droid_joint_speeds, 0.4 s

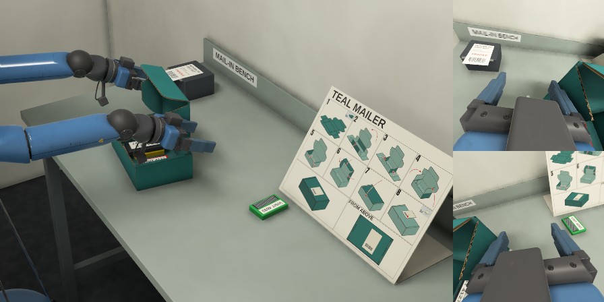R joints -5 0 90 11 -24 -10, 634 -147 155, 90 16 -41, 16 -99 -3, 91. L joints -8 -6 96 -22 -25 26, 598 183 155, 92 4 -40, 6 -100 3, 91. Torso joints 833. Base. Camera 201 -1546 1055, 28 79 -54, 94 -33 1

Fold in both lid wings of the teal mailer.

[0.05, -0.13, 0.12, 0.27, -0.06, -0.27, 0.00, 0.02, -0.14, 0.12, 0.23, 0.00, -0.22, 0.00, -0.001, 0.000, 0.000, 0.000]
